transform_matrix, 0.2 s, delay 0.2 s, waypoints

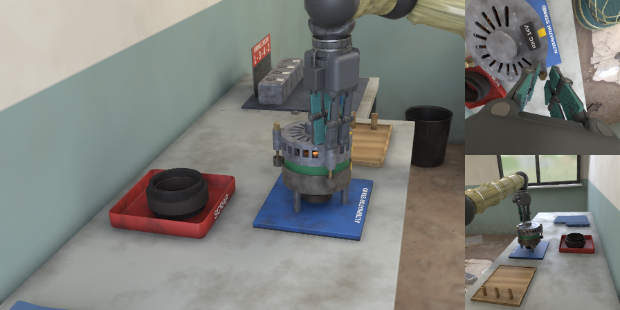R 731 -48 944, 0 0 -100, -55 83 0, 20. Camera 893 836 1318, 1 -91 -41, -100 2 -6
matrix: -0.832 -0.554 0.001 0.731 -0.554 0.832 0.000 -0.048 -0.001 0.000 -1.000 0.944; gripper: 0.020

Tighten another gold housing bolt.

matrix: -0.836 -0.549 0.001 0.730 -0.549 0.836 -0.001 -0.048 0.000 -0.001 -1.000 0.943; gripper: 0.000
